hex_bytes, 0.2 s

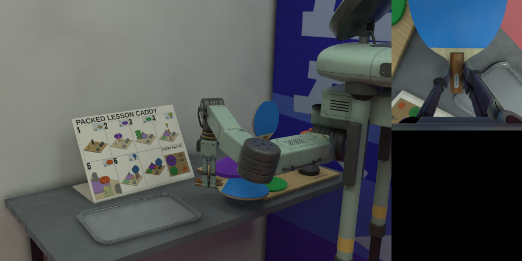R 51 561 1462, -1 100 3, -28 3 -96, 27. Base. Camera 643, 0 26 97, 100 0 0

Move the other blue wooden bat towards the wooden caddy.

8067628158117F2A9AEAA800800800
